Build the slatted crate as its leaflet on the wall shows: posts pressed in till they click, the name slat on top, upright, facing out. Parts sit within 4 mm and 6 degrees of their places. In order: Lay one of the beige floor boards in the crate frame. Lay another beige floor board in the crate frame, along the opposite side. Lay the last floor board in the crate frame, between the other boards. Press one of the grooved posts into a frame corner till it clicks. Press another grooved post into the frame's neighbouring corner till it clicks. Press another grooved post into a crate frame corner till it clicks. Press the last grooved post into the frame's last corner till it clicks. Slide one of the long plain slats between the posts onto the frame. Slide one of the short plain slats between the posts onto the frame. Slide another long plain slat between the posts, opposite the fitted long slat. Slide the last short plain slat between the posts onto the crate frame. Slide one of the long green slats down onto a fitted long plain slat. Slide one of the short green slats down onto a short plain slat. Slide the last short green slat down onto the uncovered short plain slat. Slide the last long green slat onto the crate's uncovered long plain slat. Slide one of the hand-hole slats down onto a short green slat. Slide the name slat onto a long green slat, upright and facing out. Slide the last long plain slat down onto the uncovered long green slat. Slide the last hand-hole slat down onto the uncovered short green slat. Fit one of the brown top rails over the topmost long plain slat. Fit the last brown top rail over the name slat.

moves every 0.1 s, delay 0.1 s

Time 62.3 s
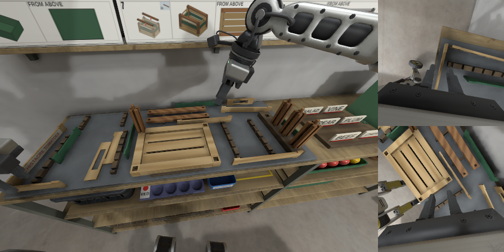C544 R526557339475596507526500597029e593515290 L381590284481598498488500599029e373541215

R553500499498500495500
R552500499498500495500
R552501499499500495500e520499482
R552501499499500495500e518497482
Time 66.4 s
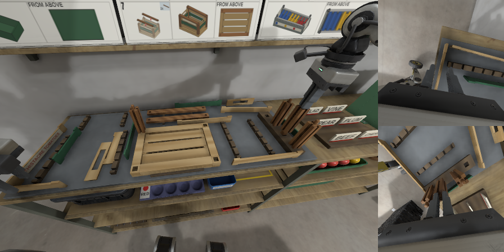C544 R593560336500600500526500597009e616517269 L381590284481598498488500599029e373541215

R450495487
R449496486500500501500
R449497486
R449499486e486492514
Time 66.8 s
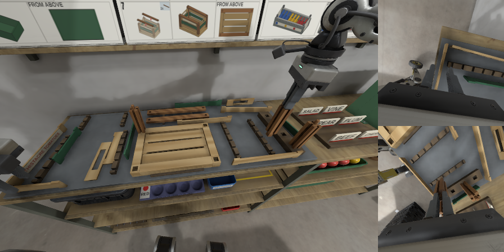C544 R573558331501600500526500597009e613515272 L381590284481598498488500599029e373541215

R449499486e483490516
R449499486
R449499486
R450499487
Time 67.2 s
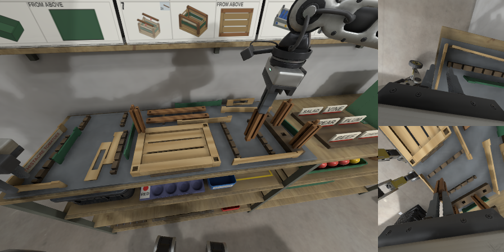C544 R550557324500600500526500597009e605512279 L381590284481598498488500599029e373541215

R450499487
R449499486
R449499486e465490518
R449499486e463489516
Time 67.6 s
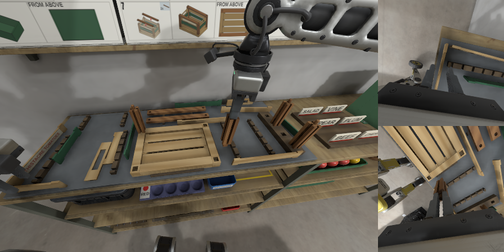C544 R528557318500600500526500597009e593509288 L381590284481598498488500599029e373541215

R450500486
R449500486
R449499486
R450499487
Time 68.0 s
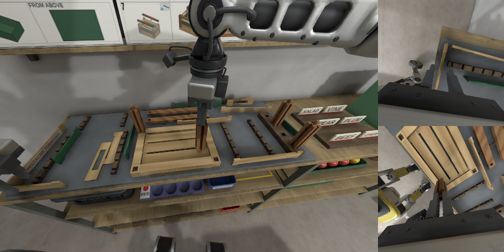C544 R505557312500600500526500597009e575505295 L381590284481598498488500599029e373541215

R450500487
R449500486
R449501486
R450501486
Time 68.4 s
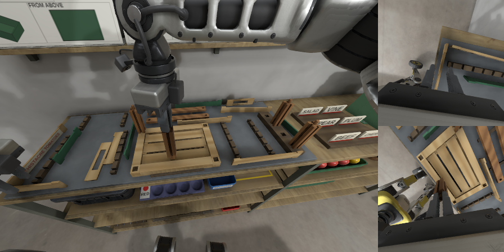C544 R482557306500600499526500597009e554504297 L381590284481598498488500599029e373541215

R451502487
R455505488
R467508491
R482509495
